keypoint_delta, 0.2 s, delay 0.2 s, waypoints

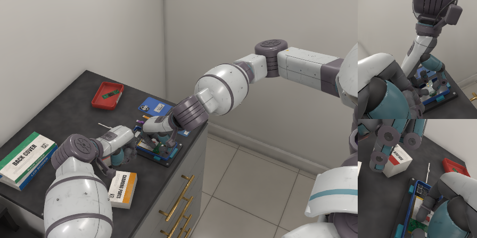R -66 991 783, 2 100 -1, -82 2 58, 5, tips 24 39 133, 27 73 136, 9 55 86. L -143 916 695, 21 96 20, -43 28 -86, 0, tips 30 -55 100, 26 -61 154, 8 -54 93. Base. Camera 1911, 0 73 68, 100 0 0

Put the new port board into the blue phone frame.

R500509500496500502504499497t502503498i500497499m500500500 L500500500t500500500i500500500m501500500 B500500499
